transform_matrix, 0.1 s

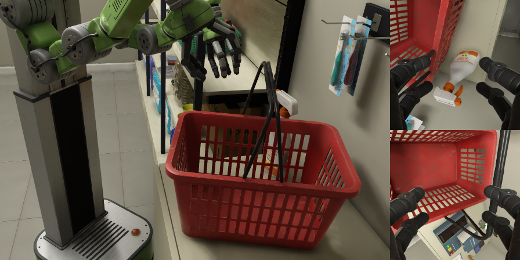R 645 -121 1304, 50 25 -83, 74 38 55, 72, tips 18 -44 147, 18 44 147, -18 44 147, -18 -44 147. L 570 70 1205, 44 -12 -89, -63 66 -40, 59, tips 18 37 147, 18 -38 146, -18 -38 147, -18 37 147. Camera 1014 -824 1604, -44 73 -52, 84 54 5
right matrix: -0.453 0.741 0.495 0.645 0.892 0.378 0.250 -0.121 -0.002 0.555 -0.832 1.304; gripper: 0.072; thumb: 0.018 -0.044 0.147; index: 0.018 0.044 0.147; middle: -0.018 0.044 0.147; ring: -0.018 -0.044 0.147
left matrix: -0.637 -0.633 0.439 0.570 -0.740 0.662 -0.118 0.070 -0.216 -0.400 -0.890 1.205; gripper: 0.059; thumb: 0.018 0.037 0.147; index: 0.018 -0.038 0.146; middle: -0.018 -0.038 0.147; ring: -0.018 0.037 0.147

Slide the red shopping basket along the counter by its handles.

done
